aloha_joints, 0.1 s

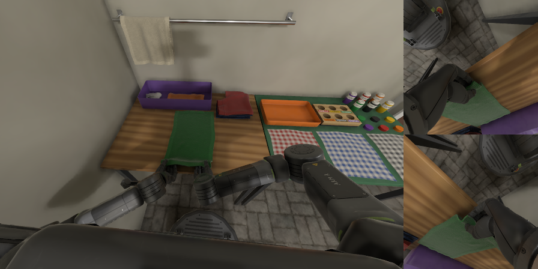R joints 58 13 -110 113 13 -88 -76, 358 15 814, 95 14 -28, -28 -4 -96, 1, tips 16 39 123, 21 56 126, 5 54 124, -13 57 122, -28 57 110. L joints -1 40 -46 129 -8 -78 -117, 349 202 813, 96 7 -27, 27 3 96, 0, tips 15 -40 123, 22 -56 126, 4 -54 124, -13 -57 122, -28 -58 110. Torso joints 334. Base. Head 5 52. Camera 72 8 1418, 60 5 -80, 9 -100 0
[-0.017, 0.702, -0.806, 2.252, -0.135, -1.358, -2.034, 0.00, 0.015, -0.040, 0.123, 0.022, -0.056, 0.126, 0.004, -0.054, 0.124, -0.013, -0.057, 0.122, -0.028, -0.058, 0.110, 1.015, 0.231, -1.924, 1.967, 0.229, -1.536, -1.318, 0.01, 0.016, 0.039, 0.123, 0.021, 0.056, 0.126, 0.005, 0.054, 0.124, -0.013, 0.057, 0.122, -0.028, 0.057, 0.110, 0.334, 0.000, 0.000, 0.000, 0.087, 0.906]

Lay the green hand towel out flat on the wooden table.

[-0.016, 0.703, -0.805, 2.253, -0.131, -1.361, -2.034, 0.25, 0.015, -0.027, 0.124, 0.020, -0.067, 0.125, 0.004, -0.067, 0.125, -0.013, -0.063, 0.121, -0.028, -0.066, 0.110, 1.015, 0.230, -1.924, 1.968, 0.230, -1.537, -1.318, 0.23, 0.015, 0.027, 0.125, 0.021, 0.066, 0.125, 0.004, 0.065, 0.125, -0.012, 0.063, 0.122, -0.028, 0.065, 0.109, 0.333, 0.000, 0.000, 0.000, 0.088, 0.905]
